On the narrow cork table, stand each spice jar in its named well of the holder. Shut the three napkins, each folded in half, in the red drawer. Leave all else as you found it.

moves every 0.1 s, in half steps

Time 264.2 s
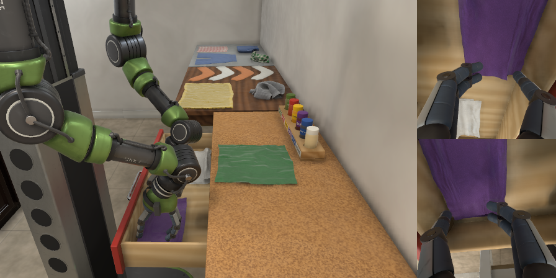C527 R471652406502600500600498498065t500427646i512508647m488508647e425546372 L469651452502600500400502502055t500557645i512485646m488485647e435543498

hold
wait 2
Rt500498498i500503500m500503500
hold
Rm500503500
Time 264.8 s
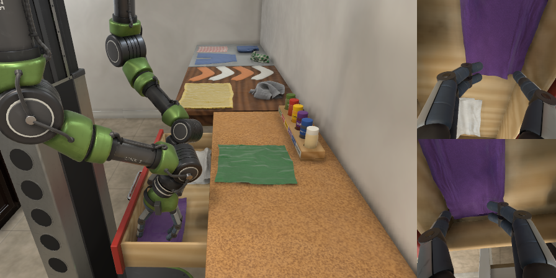C527 R471651406502600500600498498067t500426645i512510647m488510646e425546372 L469651452502600500400502502055t500557645i512485646m488485647e435543499

Rt500502500i500504500m500504500
Rt500504501i500504500m500504500
Rt500504501
Rt500504501
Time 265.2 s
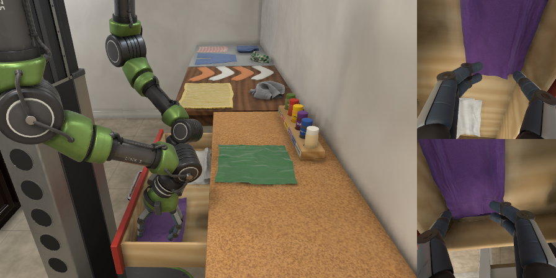C527 R471651406502600500600498498069t500429645i512514647m488514646e425546372 L469651452502600500400502502055t500557645i512485646m488485647e435543499

Rt500504500
Rt500504500
Rt500504500
Rt500505501
Rt500505501
Rt500505500
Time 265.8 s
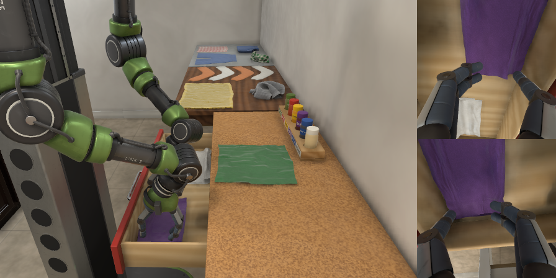C527 R471651406502600500600498498062t500436646i512515647m488515647e425546372 L469651452502600500400502502055t500557645i512485646m488485647e435543499

Rt500504500
R502502499t500504500 L504500499
R506508500t500504500 L512504499
R513514501 L520508499
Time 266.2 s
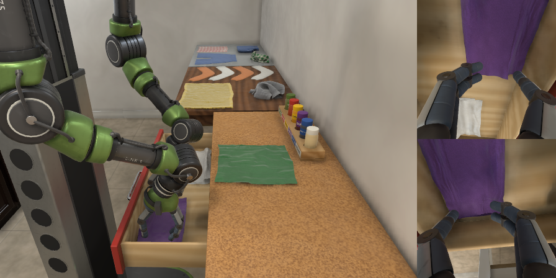C527 R471652406502600500600498498057t500441646i512515647m488515647e425546372 L469651452502600500400502502055t500557645i512485646m488485647e435543498

R515518500499500502500 L525514500
R515520500 L526518497
R513522501 L522522498501500502500
R510522499500500500500 L518522499
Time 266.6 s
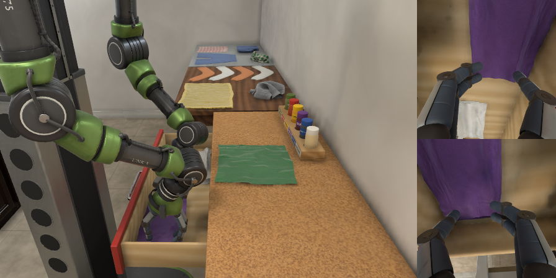C527 R473655406501600500600499498055t500443646i512515647m488515647e430546375 L473654452502600500400502502055t500557645i512485646m488485647e438544494

R508520500 L512522499
R504518499 L506522500
R502516499 L504520499
R500516500 L502518499
